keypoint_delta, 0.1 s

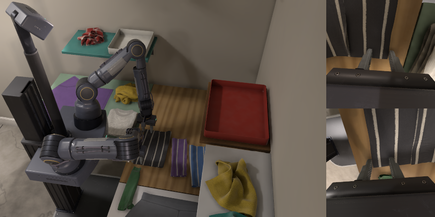R -174 1391 1008, 0 100 0, 98 0 -22, 40. L -124 1391 1235, 0 100 0, -98 0 22, 40. Base. Camera 2154, -1 70 72, 100 2 0

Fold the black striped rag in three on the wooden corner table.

R501502499505499499496499501 L501502499505499499496499501 B500500500
